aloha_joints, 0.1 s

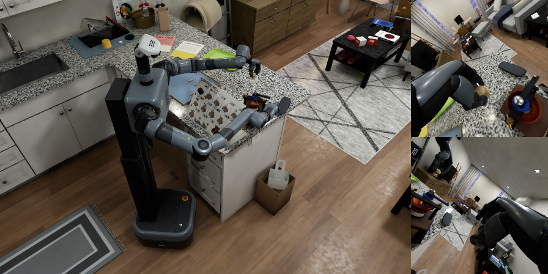R joints 66 33 -61 79 80 -20 -9, 712 106 284, 30 49 -82, 43 70 57, 40, tips 17 18 124, 26 75 125, 6 75 125, -13 40 66. L joints 30 59 -13 100 31 -98 66, 612 452 309, 1 0 -100, -66 -75 -1, 23, tips 16 -25 123, 25 -64 125, 6 -64 125, -14 -43 56. Torso joints 840. Base. Camera 496 -1287 1494, -8 69 -71, 100 10 -2
[0.529, 1.024, -0.235, 1.748, 0.537, -1.706, 1.149, 0.24, 0.016, -0.025, 0.123, 0.025, -0.064, 0.125, 0.006, -0.064, 0.125, -0.014, -0.043, 0.056, 1.145, 0.568, -1.065, 1.380, 1.402, -0.341, -0.161, 0.42, 0.017, 0.018, 0.124, 0.026, 0.075, 0.125, 0.006, 0.075, 0.125, -0.013, 0.040, 0.066, 0.840, 0.000, 0.000, 0.000]

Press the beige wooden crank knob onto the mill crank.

[0.678, 0.938, -0.354, 1.622, 0.502, -1.680, 1.150, 0.08, 0.018, -0.041, 0.119, 0.024, -0.055, 0.122, 0.006, -0.056, 0.121, -0.013, -0.043, 0.056, 1.145, 0.568, -1.065, 1.380, 1.405, -0.341, -0.164, 0.42, 0.017, 0.018, 0.124, 0.026, 0.075, 0.125, 0.006, 0.075, 0.125, -0.013, 0.041, 0.066, 0.840, 0.000, 0.000, 0.000]
